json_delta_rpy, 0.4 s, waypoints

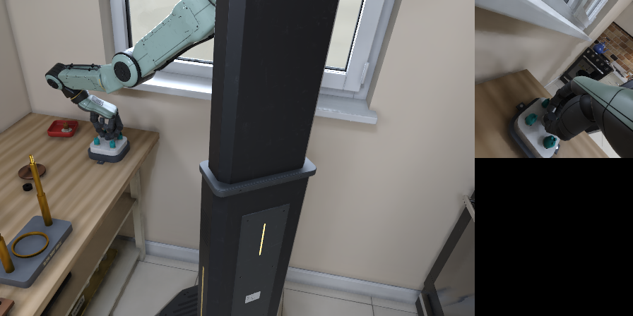R 560 252 87, 1 -1 -100, -33 -94 1, 17, tips 19 37 149, 31 72 150, 8 73 149, -13 52 67. Base. Camera -738 393 841, 73 -39 -56, -43 -90 8

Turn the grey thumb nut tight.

{"arm": {"position": {"x": 0.3, "y": 0.2, "z": 0.5}, "rotation": {"roll": 0.7, "pitch": 0.6, "yaw": 10.5}, "grip": 0.16, "thumb": {"thumb_x": -0.3, "thumb_y": -1.4, "thumb_z": -0.1}, "index": {"index_x": 0.2, "index_y": 0.6, "index_z": 0.0}, "middle": {"middle_x": 0.0, "middle_y": 1.0, "middle_z": 0.0}, "ring": {"ring_x": 0.0, "ring_y": 0.1, "ring_z": 0.0}}, "base": {"forward": -0.4, "left": 0.0, "turn_left": 0.0}}
